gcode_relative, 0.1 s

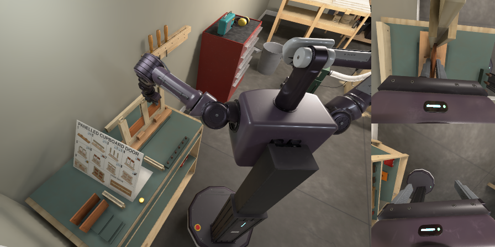R 431 -275 330, 0 0 -100, 0 -100 0, 110. L 506 513 165, 26 -16 -95, -51 -86 0, 13. Base. Camera -410 361 1050, 64 -4 -76, 0 -100 5

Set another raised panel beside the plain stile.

T2 G91 G1 X-0.1 Y0.3 Z-4.7 A0.0 B0.0 C0.0 S0.3
